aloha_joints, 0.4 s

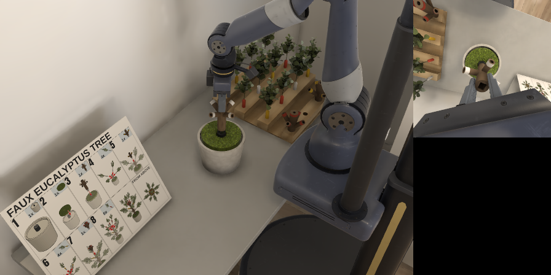R joints -15 19 108 0 53 -18, 390 91 249, 0 0 -100, -55 84 0, 26. Torso joints 508. Base. Camera -218 965 1173, 43 -56 -71, -80 -60 -1
[-0.268, 0.331, 1.882, -0.002, 0.925, -0.314, 0.24, 0.508, 0.000, 0.000, 0.000]

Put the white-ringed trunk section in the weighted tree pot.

[-0.268, 0.353, 1.894, -0.001, 0.894, -0.314, 0.00, 0.508, 0.000, 0.000, 0.000]
